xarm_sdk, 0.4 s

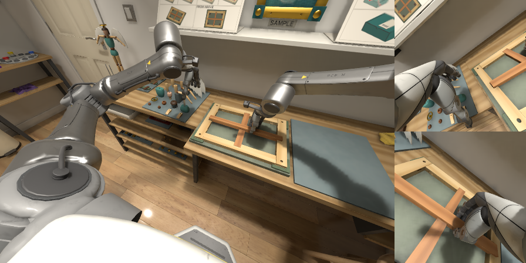R 655 -23 46, -13 4 -99, 99 3 -13, 24, tips 15 30 134, 25 70 135, 7 70 135, -11 69 131. L 614 280 200, 0 0 -100, -100 0 0, 104, tips 9 10 133, 25 -112 135, 6 -113 135, -11 -113 131. Base. Head 24 46. Camera 129 35 500, 63 28 -72, 41 -91 0
right.set_servo_cartesian([655.0, -22.8, 46.2, -172.4, -2.5, 91.3])
right.set_gripper_position(193)
right.move_thumb(15.3, 30.2, 133.6)
right.move_index(24.9, 70.0, 135.4)
right.move_middle(6.5, 69.9, 135.1)
right.move_ring(-11.1, 69.4, 131.5)
left.set_servo_cartesian([614.1, 279.6, 200.0, 179.8, 0.0, -90.0])
left.set_gripper_position(850)
left.move_thumb(8.8, 10.0, 133.1)
left.move_index(24.9, -112.4, 134.9)
left.move_middle(6.5, -112.6, 135.3)
left.move_ring(-11.3, -113.2, 131.3)
base.move(0.0, 0.0, 0.0)
head.move(24.1, 45.8)

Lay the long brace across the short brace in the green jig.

right.set_servo_cartesian([657.1, -22.0, 43.8, -172.0, -0.9, 91.6])
right.set_gripper_position(74)
right.move_thumb(17.3, 72.2, 114.6)
right.move_index(21.6, 44.6, 125.2)
right.move_middle(6.4, 57.1, 130.0)
right.move_ring(-11.1, 62.0, 129.1)
left.set_servo_cartesian([614.2, 279.1, 200.2, 179.8, 0.0, -90.0])
base.move(0.0, 0.1, 0.0)
